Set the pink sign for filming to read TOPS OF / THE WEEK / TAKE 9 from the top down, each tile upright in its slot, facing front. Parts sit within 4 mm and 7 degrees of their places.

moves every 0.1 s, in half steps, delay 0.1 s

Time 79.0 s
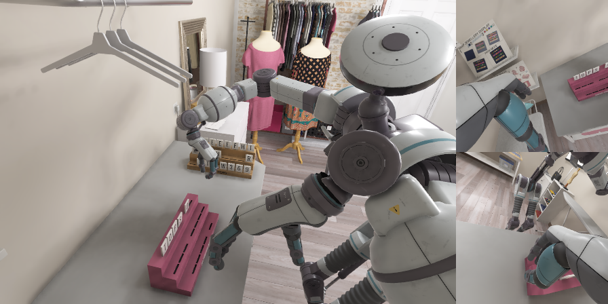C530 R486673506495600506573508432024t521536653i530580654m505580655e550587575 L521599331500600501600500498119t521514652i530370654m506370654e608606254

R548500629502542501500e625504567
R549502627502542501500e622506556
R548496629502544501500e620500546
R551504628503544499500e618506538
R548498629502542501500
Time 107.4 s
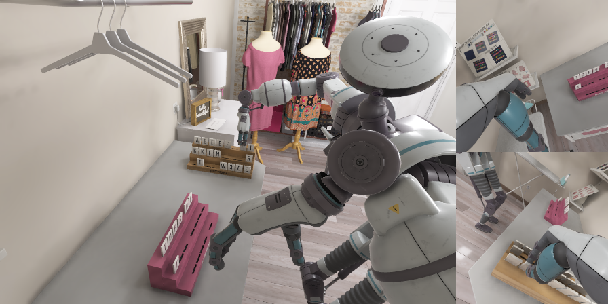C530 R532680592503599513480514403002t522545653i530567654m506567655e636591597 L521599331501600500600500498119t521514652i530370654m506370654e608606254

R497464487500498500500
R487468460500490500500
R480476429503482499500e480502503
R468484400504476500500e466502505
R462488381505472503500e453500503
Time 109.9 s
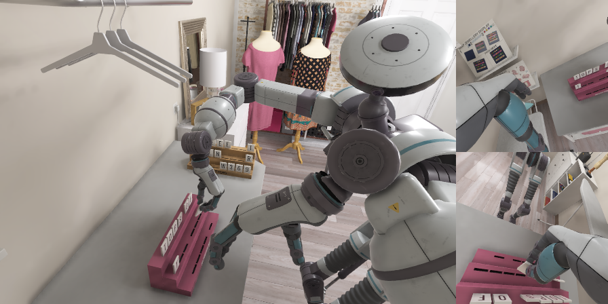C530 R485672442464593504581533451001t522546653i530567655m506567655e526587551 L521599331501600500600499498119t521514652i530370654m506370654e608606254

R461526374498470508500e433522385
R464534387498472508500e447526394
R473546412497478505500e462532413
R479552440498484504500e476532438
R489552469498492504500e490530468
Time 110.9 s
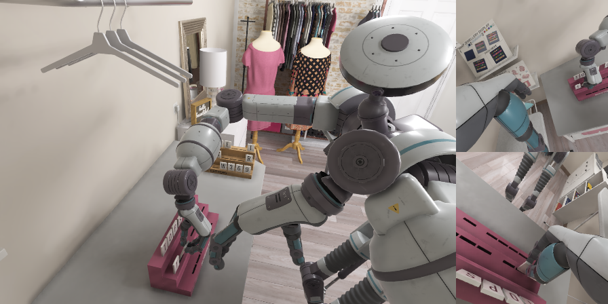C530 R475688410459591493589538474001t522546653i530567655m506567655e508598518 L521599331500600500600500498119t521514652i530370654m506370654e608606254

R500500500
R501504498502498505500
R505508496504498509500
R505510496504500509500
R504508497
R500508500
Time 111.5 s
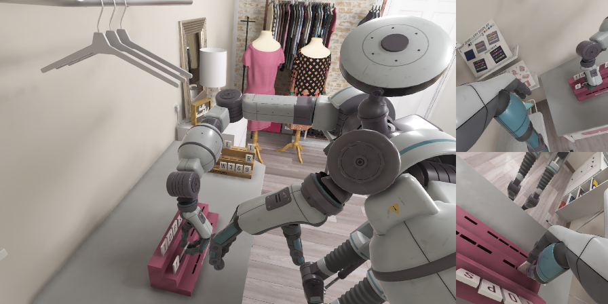C530 R475689410455589495587542475001t522546653i530567655m506567655e507597517 L521599331501600500600499498119t521514652i530370654m506370654e608606254

R501510503t502513496i499490496
R499510502
R500508500
R500506500
R500508500
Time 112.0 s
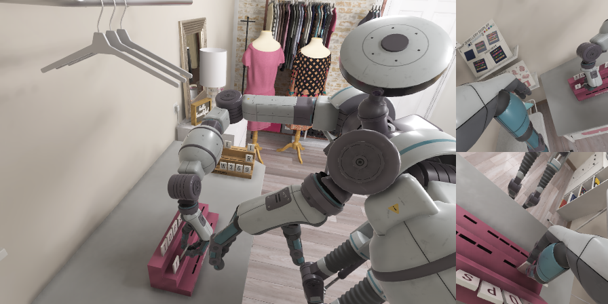C530 R475692410455589495587543475001t522546653i530567654m506567655e507598517 L521599331501600500600500498119t521514652i530370654m506370654e608606254

R500508500
R500500500
R502500501i500494498
hold
hold
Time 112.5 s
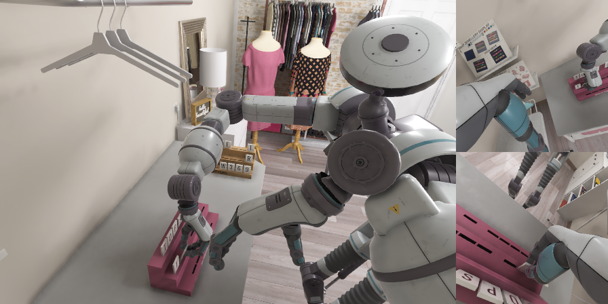C530 R475692410455589495587543475002t522544653i530565654m506567655e508599517 L521599331501600500600499498119t521514652i530370654m506370654e608606254

hold
hold
R498500504498498490500
R495498504496496478500
R494498508493496474500
R491498509495496475500
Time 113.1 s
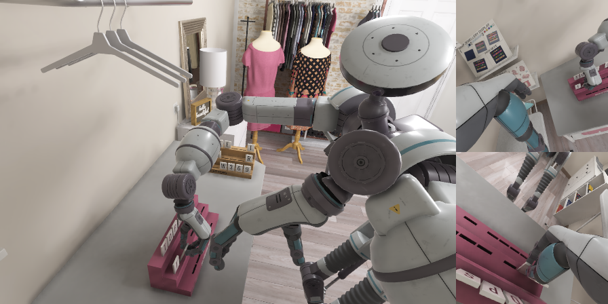C530 R475692410463593492591534476001t522544653i530566654m506567655e508600516 L521599331500600500600500498119t521514652i530370654m506370654e608606254

R483500507498496474500
R479506502504496471500e489518456
R477512493511496474500e482512434
R479518485517498480500e480508420
R485520485520500488500
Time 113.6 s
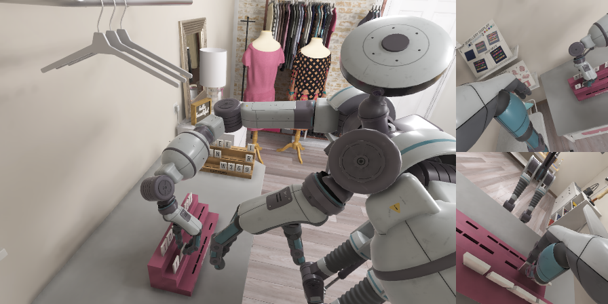C530 R472692411485599494597513480001t522545653i530566654m506566654e506605509 L521599331500600500600500498119t521514652i530370654m506370654e608606254

R489518490516500495500
hold
R498508499
hold
hold
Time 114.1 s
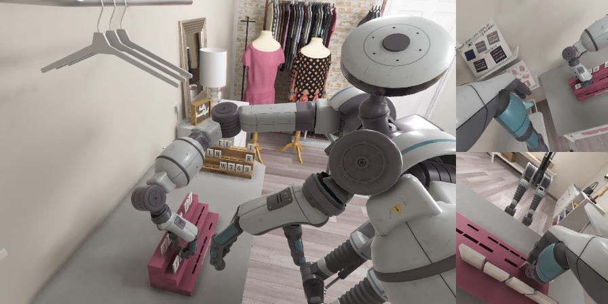C530 R470694409489599503598511481001t522545653i530566654m506566654e504606498 L521599331500600500600500498119t521514652i530370654m506370654e608606254

R495508502t502511497i499494498m500495498
R494508503t501504499i500498499m500498499
Rt500499500i500501500m500501500
hold
Ri500501500m500501500
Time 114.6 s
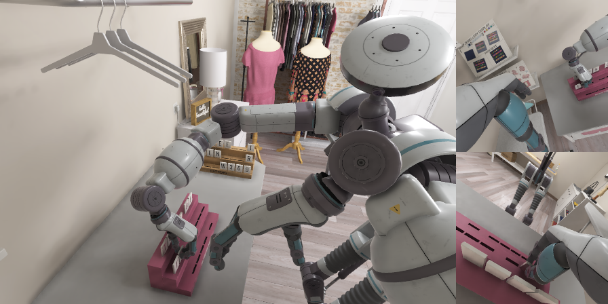C530 R470695409489599503598511481004t522543654i530567654m505567654e504606498 L521599331500600500600500498119t521514652i530370654m506370654e608606254

Rt500500499i500501500m500501500
R501496498t500497500i500503500m500504500
R501492498501500498500t500493500i500509500m500510500
R503476499t500491500i500511500m500512500
R504460502500502500500t500495500m500508500
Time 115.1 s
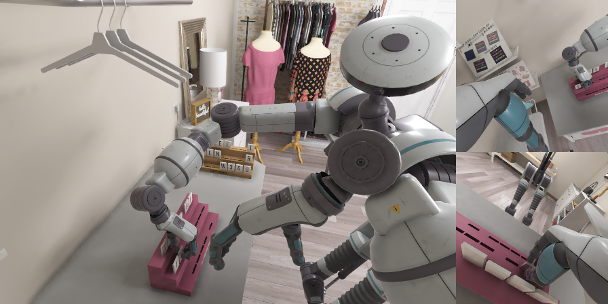C530 R470693409490599503598511481019t522537653i530576654m505577654e504606498 L521599331500600500600500498119t521514652i530370654m506370654e608606254

R507442522500506500500t500499500e501462537
R511436548500512500500
R516442582500520500500
R522452610500526500500e537468625
R525466630500530500500e550472638
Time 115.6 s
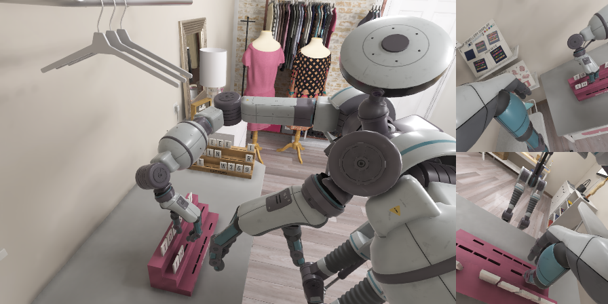C530 R472680421489599505595512470024t522536653i530580654m505580654e506598511 L521599330500600501600500498119t521514652i530370654m506370654e608606254

R529474636500532500500e562476642
R530486639499534497500e572486639
R527486640501534498500e581486632
R529488641501534498500e591488625
R531496640501534498500e595492617
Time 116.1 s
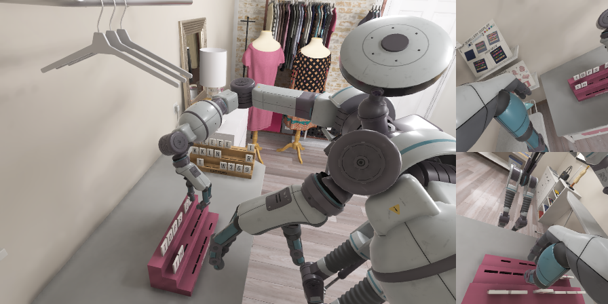C530 R480674456490599508582512444024t522536653i530580654m505580654e522592547 L521599331500600501600500498119t521514652i530370654m506370654e608607254

R529494641500534500500e603494610
R529498641501534498500e606494600
R527498640501534498500e609494590
R527500640501534498500e608494578
R528500638502534501500e612496571
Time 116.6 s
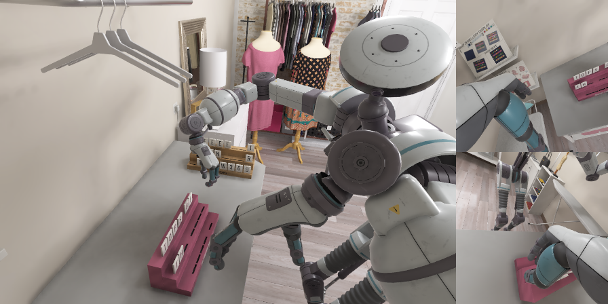C530 R487673492493599510561512422024t522536653i530580654m505580654e549590574 L521599331500600501600500498119t521514652i530370654m506370654e607607254

R528498638502534501500e612498562
R530500639502534501500e611496555
R529498641500534500500
R529500641501534498500
R527498640503534499500
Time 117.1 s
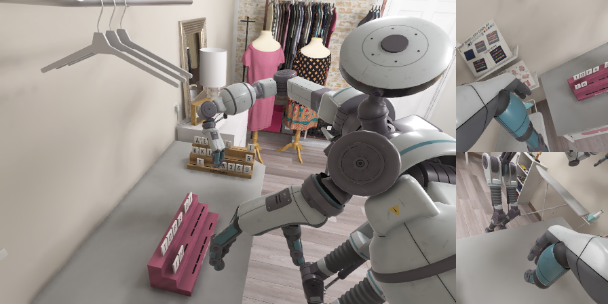C530 R495673528496599511535512407024t522536653i530580654m505580654e578590590 L521599331500600500600500498119t521514652i530370654m506370654e607607254

R530502639503532499500
R529500641502532501500
R529500641502534501500
R528500638502534501500
R526500633502532501500
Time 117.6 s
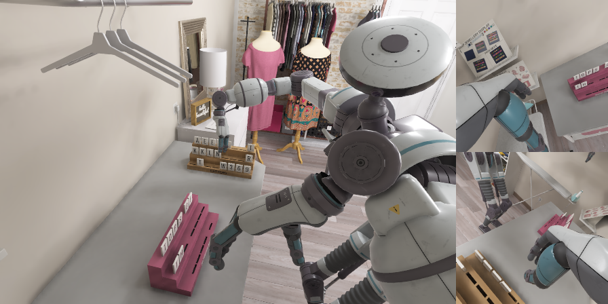C530 R502673565500599513505513401024t522536653i530580654m505580654e602591596 L521599331500600500600500498119t521514652i530370654m506370654e607606254

R524500623503530499500
R522500606503526499500
R519502586502522501500
R513504563502516501500
R507506539
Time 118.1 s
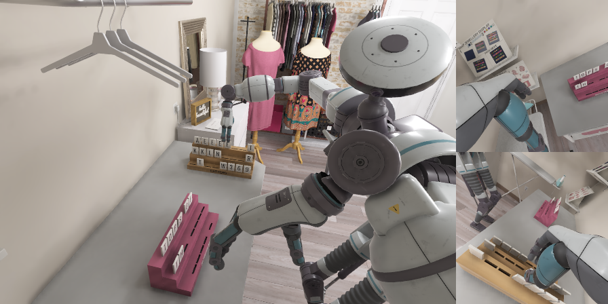C530 R508673593503599513482513403024t522536653i530580654m505580654e614590598 L521599331500600500600500498119t521514652i530370654m506370654e608606254

R502506519501504498500
hold
hold
hold
R499514502t500503500i500499500m500498500
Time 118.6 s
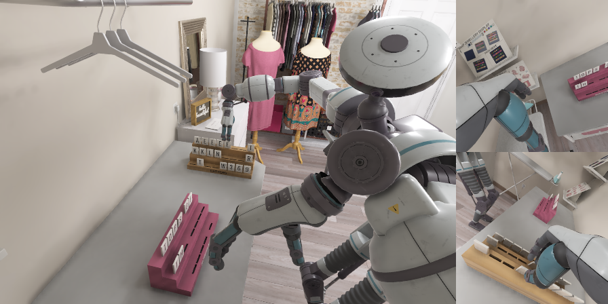C530 R509674596504599513479513403024t522536653i530580654m505580654e614590598 L521599331501600500600499498119t521514652i530370654m506370654e608606254

R500530504501498503500t500506500i500496500m500495500
R500538504i500496500
R500532504500500500500t500505500i500495500m500495500
R499522502t499505500i500495500m500495500
R502514501i500495500m500495500
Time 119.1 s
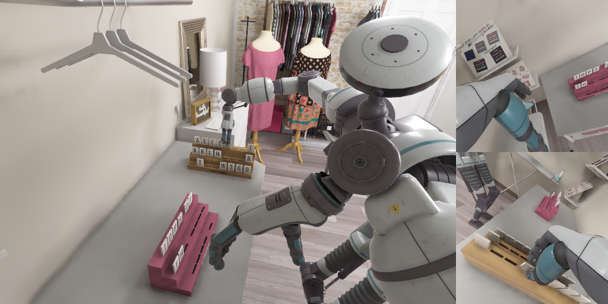C530 R509681597503599513480513403012t522542653i530575655m505574654e613591598 L521599331500600500600500498119t521514652i530370654m506370654e607606254

R502508501t500505500i500495500m500495500
Rt500505500i500495500m500495500
R500500500t500500499i500495500m501500500
Rt500504498i500498499m500499499
Rt501510497i499496498m500497498
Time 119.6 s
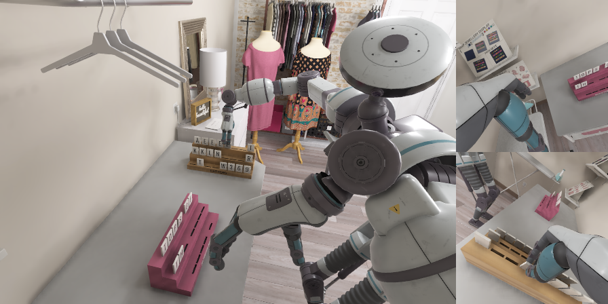C530 R509682597503599513480514403004t521545654i530569655m506570655e612591597 L521599331500600500600500498119t521514652i530370654m506370654e608606254

Rt502516495i499494497m500495498
Ri499492497
Rm501495498
R500498500i500491497
R500494500
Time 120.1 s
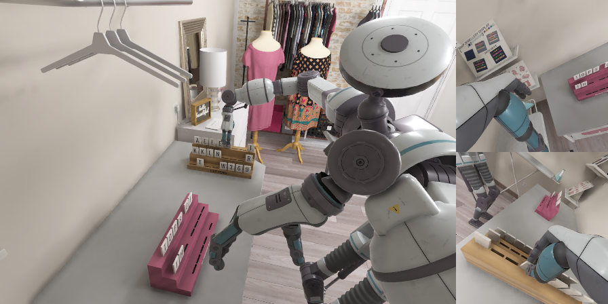C530 R509683597503599513480513403002t521547653i529569655m506569655e612591597 L521599331500600500600500498119t521514652i530370654m506370654e608606254

R500488500
R501482498
R499476497
R498468495
R496464487502498501500
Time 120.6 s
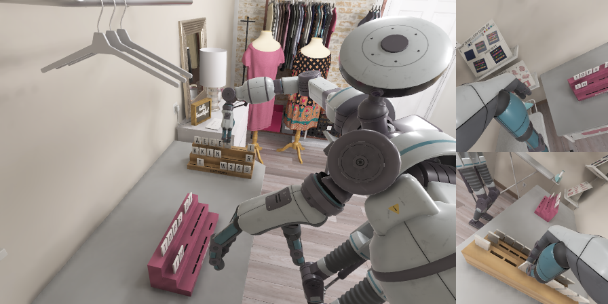C530 R509678597503599513480514403001t521548653i530569655m506569655e613591598 L521599331500600500600500498119t521514652i530370654m506370654e607606254

R492468458502490501500
R488476427504482502500
R482484396504474502500
R478488376506468501500
R477492362505466503500
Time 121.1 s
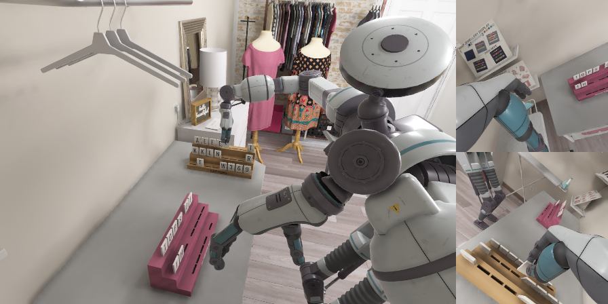C530 R505671577499599517497517401001t521548653i530569655m506569655e611590597 L521599331501600500600499498119t521514652i530370654m506370654e608606254

R477496357505464503500
R475496357504464505500e438502493
R475498357504464505500e429502488
R475498357503464506500e421502484
R478502356503464504500e412504479
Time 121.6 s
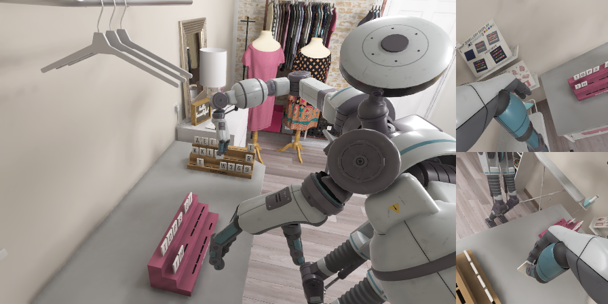C530 R499670544490597520524522405001t521548653i530569655m506569655e598591596 L521599331501600500600499498119t521514652i530370654m506370654e608606254

R475500357502464505500
R477500357502464505500
R477500357502464505500
R477500357501464507500e392506451
R477502357501464507500e390504443
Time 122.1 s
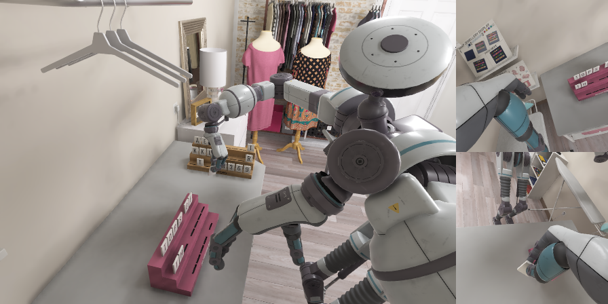C530 R492670507479596518552527419001t521548653i530569655m506569655e573593588 L521599331501600500600499498119t521514652i530370654m506370654e608606254

R477502357501464507500e389504436
R477504357501464507500e389508427
R476502359500464509500e393508420
R474504358498464508500e396508413
R476510359498464508500t501512496m500494497e402512407
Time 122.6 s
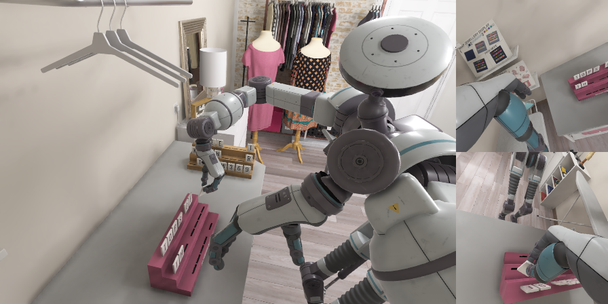C530 R486671470468594511573532440001t521548653i530569655m506569655e545594571 L521599331501600500600499498119t521514652i530370654m506370654e608606254

R476512359498464508500e406512398
R477520362498464508500e415516395
R477528369496466507500e424520393
R480536382497470505500e437524400
R483544406497476505500e455528418
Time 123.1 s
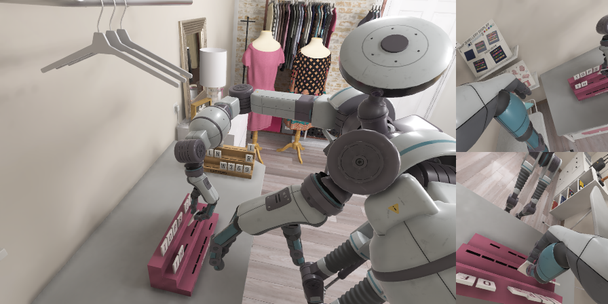C530 R480676434461592498586536464001t521548653i530569655m506569654e521598544 L521599331501600500600499498119t521514652i530370654m506370654e608606254

R488554435497482505500e470532440
R494552468498490504500
R498544490
R499524502
hold
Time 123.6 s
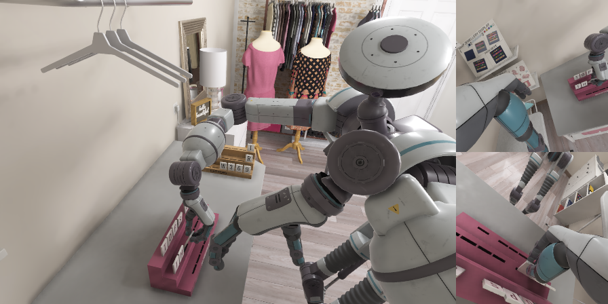C530 R477688422459591493589538474001t521548653i530569655m506569654e513605530 L521599331500600500600500498119t521514652i530370654m506370654e607606254

hold
hold
hold
R498504499501498498500
R499508497502498496500
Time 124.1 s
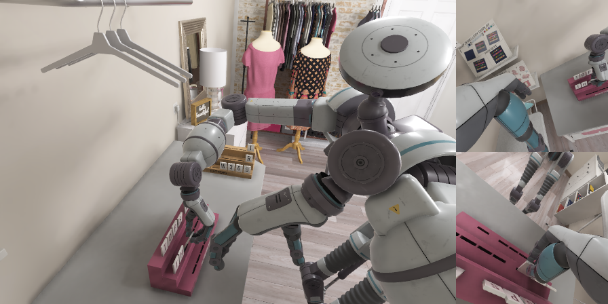C530 R477688422459591493589538474001t521548653i530569655m506569654e514606530 L521599331500600500600500498119t521514652i530370654m506370654e607606254

R499510497
R498510499
R500508500
R500508500
R500506500
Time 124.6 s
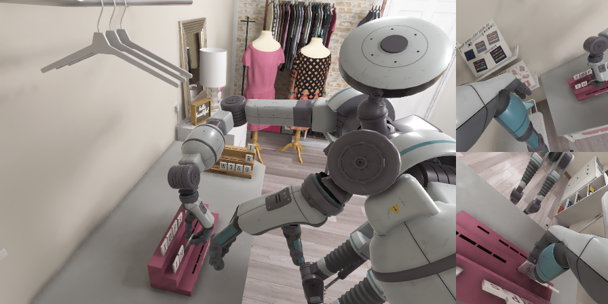C530 R477691421461592493590537475001t521548653i530569655m506569654e513607528 L521599331501600500600500498119t521514652i530370654m506370654e607606254

R500508500
R500508500
R500508500
R500500500
hold
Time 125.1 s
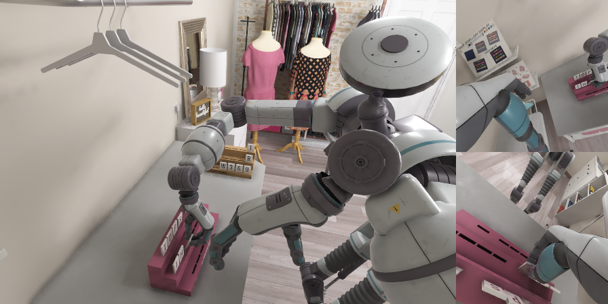C530 R477692421461592493590537475001t521547653i530567654m506569654e513608528 L521599331500600500600500498119t521514652i530370654m506370654e607606254

hold
hold
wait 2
R498500504497498487500
R495498506496496478500
R492498507493494474500
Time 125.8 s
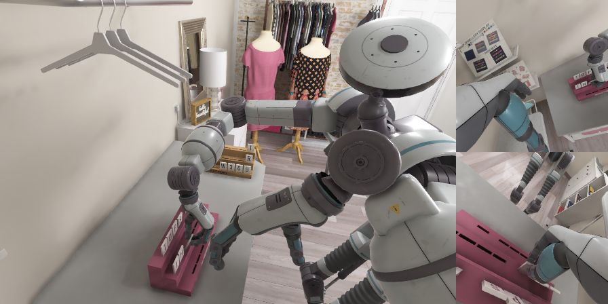C530 R477692421463593493591534475001t521547653i530567654m506569654e513609528 L521599331500600500600500498119t521514652i530370654m506370654e607606254

R491500509495494475500
R485502508498496474500
R479506502503496472500
R477512493511498474500e476506434
R478518486520498479500e472500423
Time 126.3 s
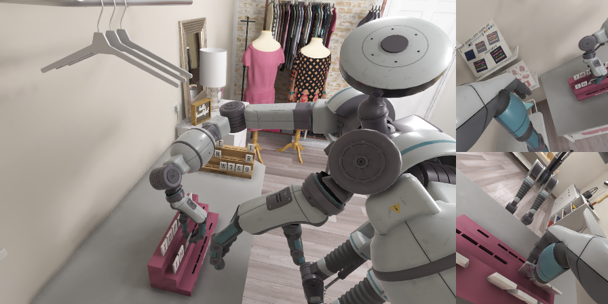C530 R475691423486598489597511479001t521547653i530568654m506569654e512613523 L521599331500600500600500498119t521514652i530370654m506370654e608606254

R485520485520500488500e477498432
R490518488516500495500
hold
hold
hold
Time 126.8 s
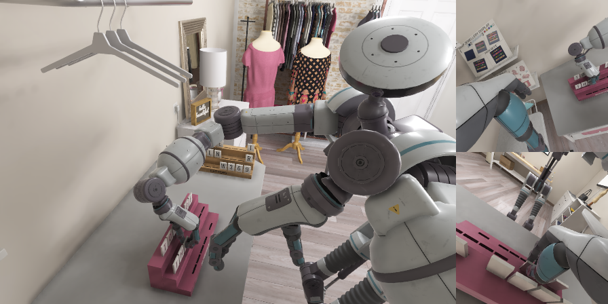C530 R472695420497600502598504480001t521547653i530568654m506568654e507613508 L521599331501600500600499498119t521514652i530370654m506370654e608606254

R497502501500500500500
hold
hold
R497502501t502509498i500494498m500497499
R496504500t501503499i500498499m500499499
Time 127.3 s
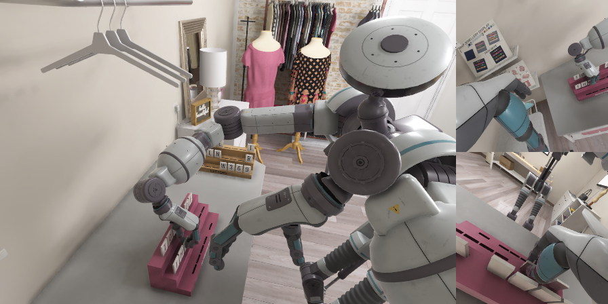C530 R472695421497600502598503480001t521547653i530568654m506568654e507613508 L521599331500600500600500498119t521514652i530370654m506370654e607606254

Rt500500499i500501500m500501500
Rt500500499
Rt500499500i500501500m500501500
R499498502i500501500m500501500
R500496500t500497500i500503500m500503500
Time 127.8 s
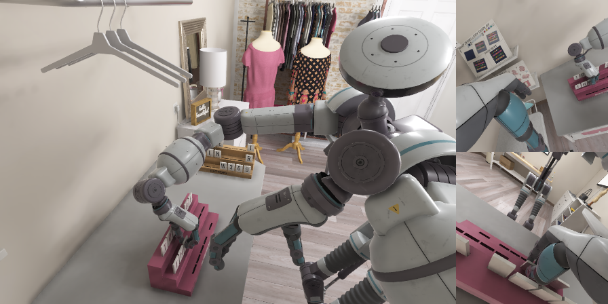C530 R471695421497600502598504480005t521545653i530570655m506570654e507613508 L521599331501600500600499498119t521514652i530370654m506370654e607606254

R500490500t500493500i500508500m500507500
R503476499t500492500i500509500m500509500
R504460505500502500500
R510450525500508500500
R513448554500516500500e517468572
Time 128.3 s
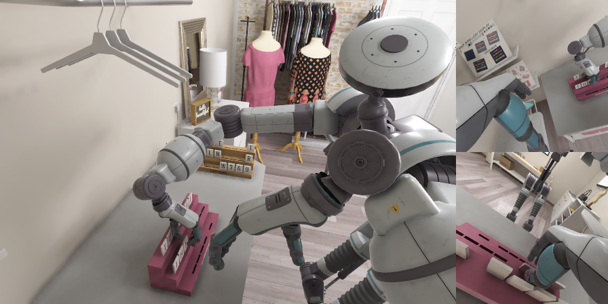C530 R472690421496600502598504480022t521537653i530579654m506579654e507611510 L521599331500600500600500498119t521514652i530370654m506370654e607606254

R518456588500526500500e532468604
R522466615502534501500e552476630
R527478631502538501500e569484641
R529484636499540502500e581484641
R530490639499542502500e590486634
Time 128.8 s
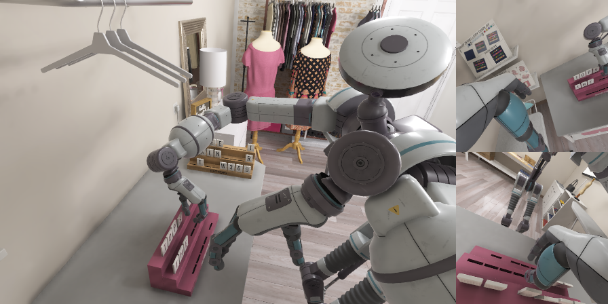C530 R477680444495600504590506457023t521536653i530580655m506580654e517605537 L521599331500600501600500498119t521514652i530370654m506370654e607607254

R530494639502542501500e599488627
R530496639502542501500e601488613
R530498639502540501500e608486605
R528498638502540501500e612484596
R528500638502542501500e615484586
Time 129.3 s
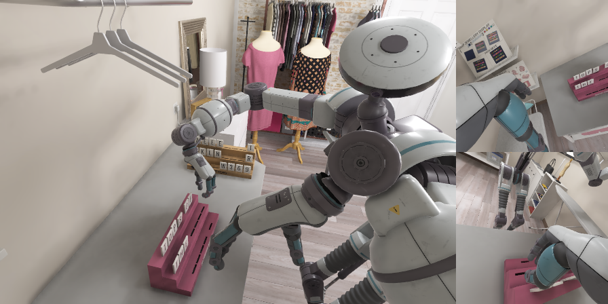C530 R484678479495600506568508427023t521536653i530580655m506580654e543601569 L521599331500600501600500498119t521514652i530370654m506370654e607607254

R528500638502542501500e616486576
R528498638502540501500e615482566
R529502636502540501500
R529502636503542499500
R528504638503542499500
